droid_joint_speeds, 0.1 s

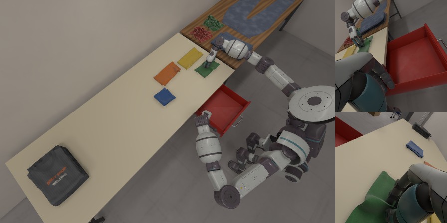R joints 113 30 -68 43 110 -85 -79, 941 -253 832, 0 5 -100, 3 100 5, 5, tips 22 47 151, 30 72 153, 6 73 154. L joints 135 78 -96 117 116 -63 -38, 601 307 935, -1 0 -100, -30 96 0, 44, tips 21 -26 153, 30 -90 154, 6 -90 154. Torso joints 306. Base. Camera 498 891 2178, 27 -33 -90, -74 -67 2

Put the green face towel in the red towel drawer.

[0.05, 0.00, 0.03, -0.01, -0.01, -0.06, 0.03, 1.00, 0.000, 0.000, 0.000, 0.000, 0.000, 0.000, 0.000, 0.000, 0.000, 0.00, 0.00, 0.00, 0.00, 0.00, 0.00, 0.00, 0.63, 0.000, 0.000, 0.000, 0.000, 0.000, 0.000, 0.000, 0.000, 0.000, 0.000, 0.000, 0.000, 0.00]
